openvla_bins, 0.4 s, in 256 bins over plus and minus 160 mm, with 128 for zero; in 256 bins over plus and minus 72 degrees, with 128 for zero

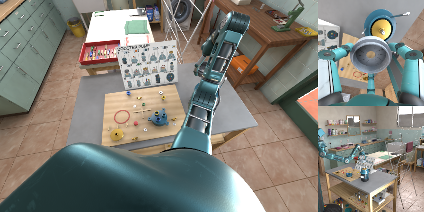R 233 -188 615, 0 54 84, 5 84 -54, 93, tips 0 -55 153, 47 27 152, -47 27 152. Base. Head 34 57. Camera 725, 0 -54 -84

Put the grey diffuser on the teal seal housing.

170 137 130 128 132 133 134 128 128 128 128 128 128 128 128 128 128 128 128 128 128
